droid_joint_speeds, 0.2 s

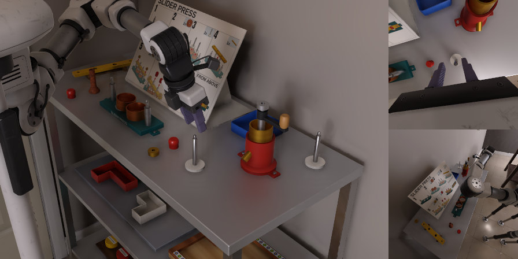R joints -20 110 74 128 82 91 -95, 531 -285 126, 29 -9 -95, -28 -96 0, 40. Torso joints 596. Base. Camera -301 -924 745, 68 52 -52, 61 -79 -1

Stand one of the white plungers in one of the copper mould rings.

[0.04, -0.01, 0.09, 0.01, 0.06, -0.04, -0.02, 0.64, 0.000, 0.000, 0.000, 0.00]
